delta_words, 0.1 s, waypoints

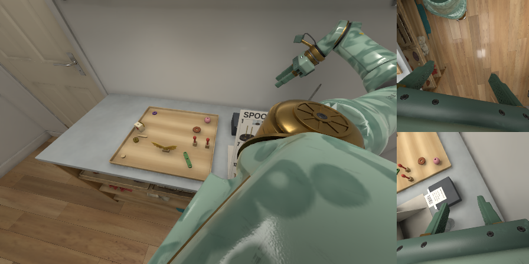R 361 288 567, -49 84 22, 40 0 91, 57. L -383 224 -133, 0 100 0, -57 0 -82, 110. Base. Head -55 48. Camera 550, 0 74 67, 100 0 0

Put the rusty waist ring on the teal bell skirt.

R left 91 down 30 ccw 17 L right 0 tipaway 0 B500501500 E501500
